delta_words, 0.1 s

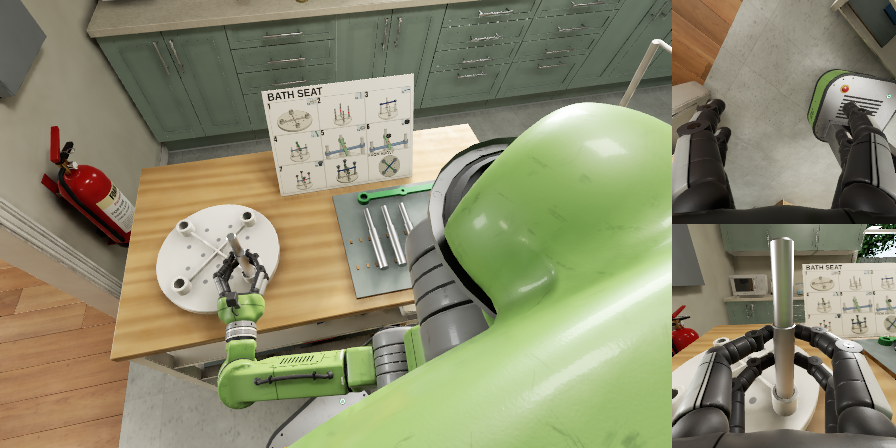R -212 666 331, -14 0 99, 99 -1 14, 18, tips 18 -17 145, 18 17 145, -18 17 145, -18 -17 145. L -443 894 -257, 0 100 0, 67 0 74, 126, tips 18 74 147, 18 -74 147, -18 -74 147, -18 74 147. Base. Head -40 57. Camera 1630, 0 84 54, 100 0 0

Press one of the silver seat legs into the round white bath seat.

R down 6 tipaway 0 close 15t500527485i500462477m500462477r500538476 L right 0 tipaway 0 B500500500
